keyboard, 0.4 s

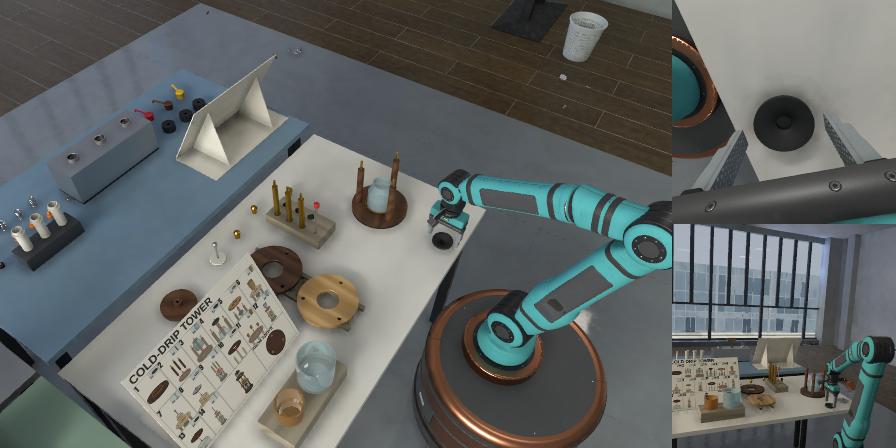R 372 1307 1098, 0 100 0, -81 0 58, 84. Base. Camera 1340, 2 75 66, 100 -2 0

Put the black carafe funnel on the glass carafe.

> f11
